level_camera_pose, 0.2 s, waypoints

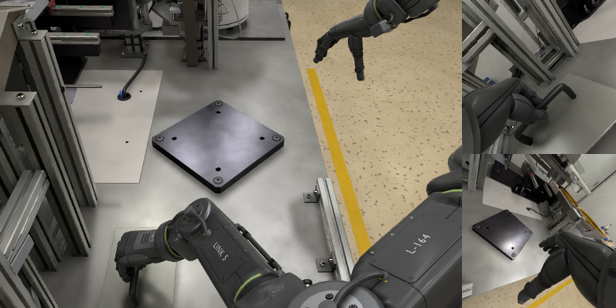R 220 409 709, 0 100 0, -71 0 70, 81, tips 13 -10 103, 18 89 104, 3 90 105, -11 90 102, -24 88 86. L -165 642 405, -24 97 3, 96 25 -12, 0, tips 13 -32 105, 18 -44 106, 4 -42 105, -11 -40 103, -24 -42 92. Camera 683, 1 67 74, 100 -1 0
R555602427500600500429500570081t500500500i500500500m500500500r500500500l500500500 L459660351476597503596525488000t500500500i500500500m500500500r500500500l500500500

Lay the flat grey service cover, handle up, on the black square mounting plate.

L459652351476597503596524488000t502477489i499512495m500504498r500501500l502503499
